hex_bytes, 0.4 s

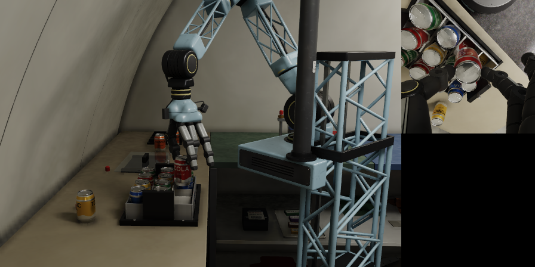R -54 337 1213, 2 100 -1, 62 -2 -79, 42, tips 0 -34 176, 30 95 176, 0 31 178, -30 95 176. Base. Camera 1362, 0 22 98, 100 0 0

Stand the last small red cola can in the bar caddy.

7F58148CB80380F7F3D1A800800800800800800800800800800800800800800800
